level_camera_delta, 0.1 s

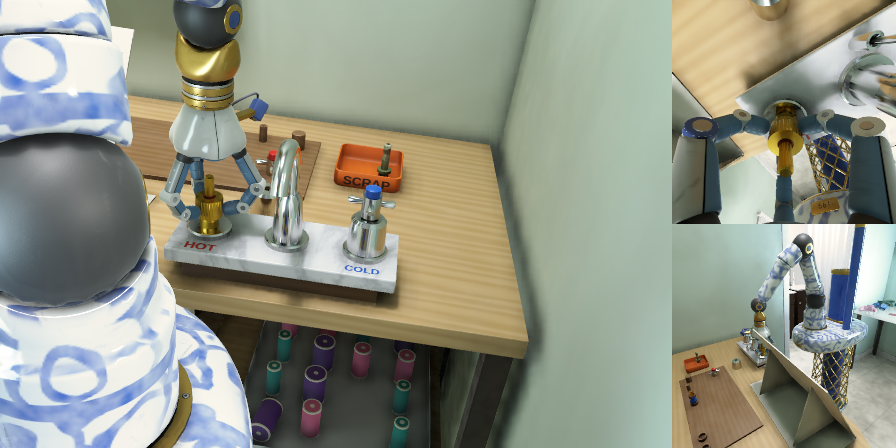R -121 450 744, 0 100 0, 41 0 -91, 35, tips 0 -26 131, 23 13 132, -21 12 132. Base. Camera 1372, 5 52 85, 100 -10 0

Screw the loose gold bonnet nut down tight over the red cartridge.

R500499500500446500503t500498500i501500500m498500500 B500500500
